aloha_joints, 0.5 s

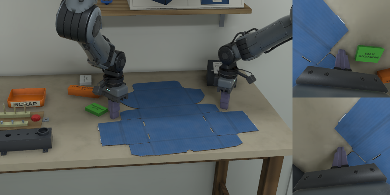R joints -10 13 -22 72 -15 -57 -19, 281 -204 12, 0 0 -100, -82 57 0, 0. L joints -9 15 -23 72 -18 -56 -14, 278 209 12, 0 0 -100, 81 58 0, 0. Torso joints 728. Base. Camera -969 351 746, 87 -18 -47, -19 -98 2
[-0.158, 0.260, -0.407, 1.257, -0.313, -0.983, -0.240, 0.00, -0.167, 0.223, -0.376, 1.254, -0.264, -0.998, -0.332, 0.00, 0.728, 0.000, 0.000, 0.000]

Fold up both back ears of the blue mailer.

[-0.157, 0.254, -0.418, 1.263, -0.304, -0.990, -0.237, 0.00, -0.164, 0.215, -0.392, 1.257, -0.252, -1.004, -0.328, 0.01, 0.726, 0.000, 0.000, 0.000]
